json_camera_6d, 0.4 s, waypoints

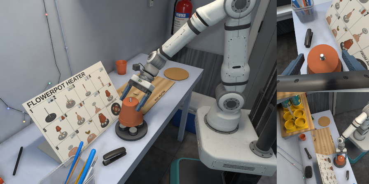R -37 50 862, -53 85 -1, -69 -42 59, 94. Camera 1500, 0 -82 -57
{"arm": {"position": [-0.037, 0.050, 0.862], "rotation": [-0.494, -0.318, -0.809, -0.691, -0.421, 0.588], "gripper": 0.094}}

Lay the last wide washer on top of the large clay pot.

{"arm": {"position": [0.041, -0.060, 0.931], "rotation": [-0.577, -0.392, -0.717, -0.528, -0.490, 0.693], "gripper": 0.094}}
